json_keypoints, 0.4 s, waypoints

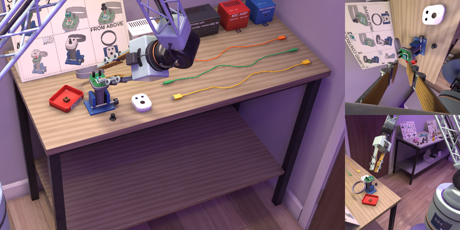R 276 -546 185, 65 40 -64, -74 19 -64, 32. Base. Camera -1044 -53 1342, 63 -36 -69, -43 -90 7
{"arm": {"points": [197.5, -594.9, 261.9, 295.3, -551.2, 201.9, 256.7, -541.5, 168.5]}, "base": [0.0, 0.0, 0.000]}

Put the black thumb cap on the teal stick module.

{"arm": {"points": [224.2, -590.9, 286.7, 288.8, -539.3, 195.9, 248.1, -560.2, 170.2]}}
